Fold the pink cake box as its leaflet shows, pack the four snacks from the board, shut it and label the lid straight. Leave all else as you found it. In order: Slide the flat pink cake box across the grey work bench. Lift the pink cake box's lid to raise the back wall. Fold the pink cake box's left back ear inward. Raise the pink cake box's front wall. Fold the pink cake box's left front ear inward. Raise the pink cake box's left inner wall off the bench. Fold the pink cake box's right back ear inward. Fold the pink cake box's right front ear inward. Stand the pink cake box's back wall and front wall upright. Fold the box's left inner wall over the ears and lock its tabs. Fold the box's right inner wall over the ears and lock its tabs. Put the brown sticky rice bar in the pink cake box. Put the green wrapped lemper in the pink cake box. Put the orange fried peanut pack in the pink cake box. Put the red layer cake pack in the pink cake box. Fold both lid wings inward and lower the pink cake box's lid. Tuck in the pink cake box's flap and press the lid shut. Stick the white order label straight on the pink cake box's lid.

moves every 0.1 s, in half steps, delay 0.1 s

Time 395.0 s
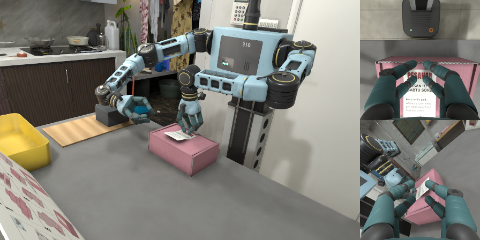C524 R480591465586511451457566439019t518483631i519517631m481517631r481483631e470550549 L522605469511599511573500431012t518514631i519486631m481487631r481513631e584548428

hold
Lm500496502r500505502
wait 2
R503500499
R504500497 Lm500495502
hold
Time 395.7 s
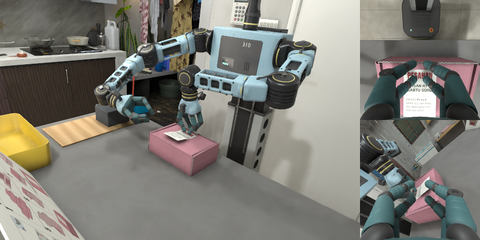C524 R480591465587511451457567439019t518483631i519517631m481517631r481483631e470550549 L522605469510599511573500431012t518514631i519486631m481487631r481514631e584548428

hold
R501500498 Lr500505502
hold
Lm500494502
L506504501
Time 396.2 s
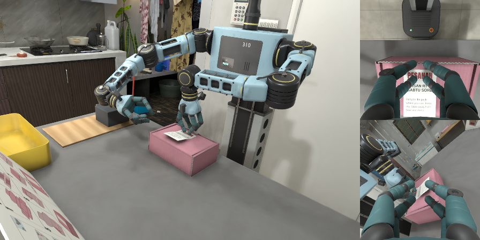C524 R480591465587511451457567439019t518483631i519517631m481517631r481483631e470550549 L522605469510599511573500431012t518514631i519486631m481487631r481514631e584548428

L505484503
L503470499r500506502
R504498502 L495464491499500502500m500497501r500503501
L482474476493500506500m500503499r500498499
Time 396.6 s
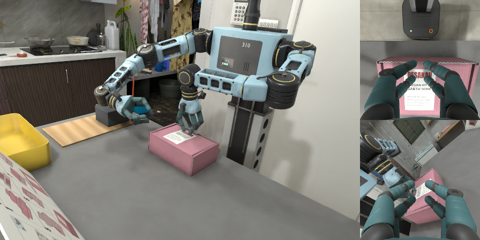C524 R479591465587511451457567439019t518483631i519517631m481517631r481483631e470550549 L522603469511599512573500431012t518514631i519486631m481482633r481517633e584547428

L466490460489500510500r500496499
L452500447488500512500
L446502441487500514500m500502499r500498499
L452506447487500514500
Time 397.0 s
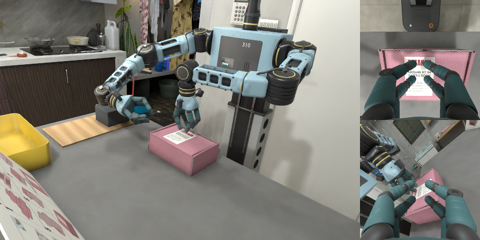C524 R480591465587511451457567439019t518483631i519517631m481517631r481483631e470550549 L517600463507599507573500431012t518514631i519486631m481484632r481515632e583545428

L465512462488500512500
L482520476
L495526491
L501530498
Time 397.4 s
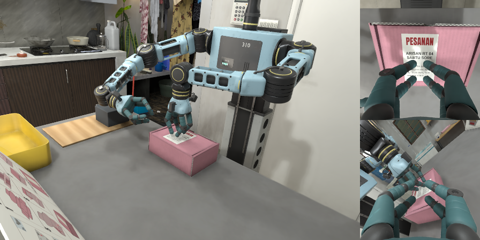C524 R479591465587511451457567439019t518483631i519517631m481517631r481483631e470550549 L509602456501600501573500431012t518514631i519486631m481486631r481514631e581544429

L504528502
L504520502
L504518502
hold
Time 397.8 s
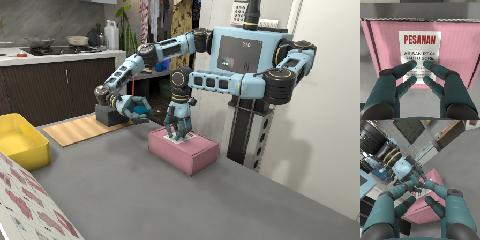C524 R480591465587511451457566439019t518483631i519517631m481517631r481483631e470550549 L509605455499600500573500431012t518514631i519486631m481486631r481515631e581545429

L503516499501500498500m500500501r500499501
hold
hold
R486482516t500494500i500506500m500506500r500494500 L502492501t500507500i500493500m500493501r500506501
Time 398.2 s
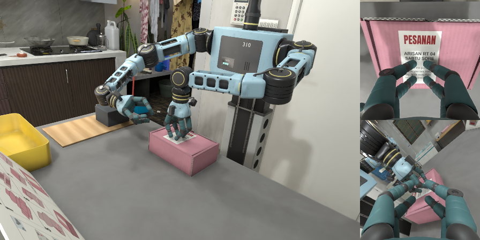C524 R480591465587511451457566439019t518483631i519517631m481517631r481483631e470550549 L509605455499600499573500431012t518514631i519486631m481486631r481515631e581545429

R472466531t500487500i500513500m500513500r500487500 L503468499t500522500i500478500m500479501r500520501
R461452546 L517440488i500478499m500474500r500525500
R466450550 L535420472t500512500i500486500m500484500r500516500
R480462539r500496500 L560414453i500496499m500495499r500505499
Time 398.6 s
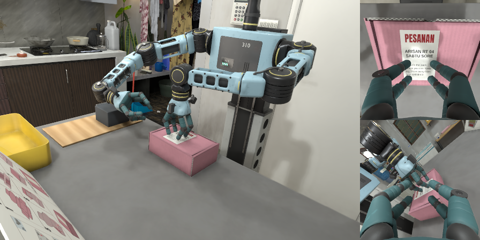C524 R475587469586511451457567439038t518472631i519527631m481527632r481474631e469548553 L509601454500600500573500431044t518531631i519471631m481471632r481529632e582543428

R493478519 L571416438t500499500m500502500r500499500
L569426437i500501500r500498500
L556442447
L537462469
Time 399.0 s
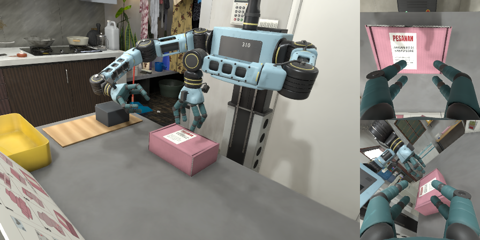C524 R472582474586511451457567439044t518470631i519530631m481530631r481470631e467546557 L519587446499600500573501431051t518533631i519467631m481466631r481534631e592537421

L518480484
L508494497
hold
hold
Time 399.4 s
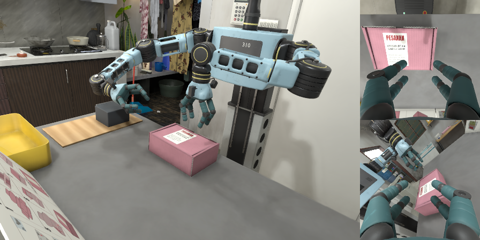C524 R472582474587511451457567439044t518470631i519530631m481530631r481470631e468546557 L524583441500600500573500431050t518533631i519467631m481467631r481533631e597535419

hold
hold
hold
hold
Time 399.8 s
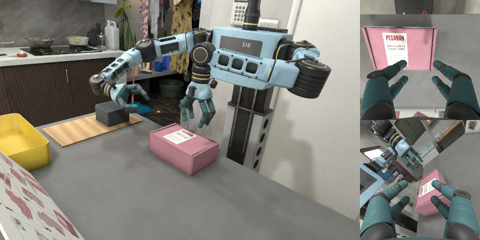C524 R472582473587511451457567439044t518470631i519530631m481530631r481470631e468546557 L524583441500600500573500431050t518533631i519467631m481467631r481533631e597535419

hold
hold
hold
hold
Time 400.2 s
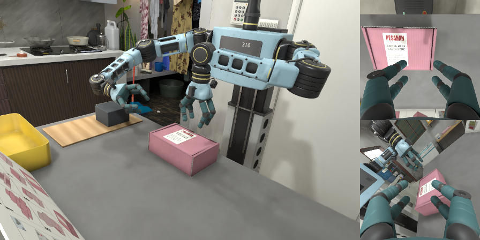C524 R472582474587511451457567439044t518470631i519530631m481530631r481470631e468546557 L524583441500600500573500431050t518533631i519467631m481467631r481533631e597535419

done
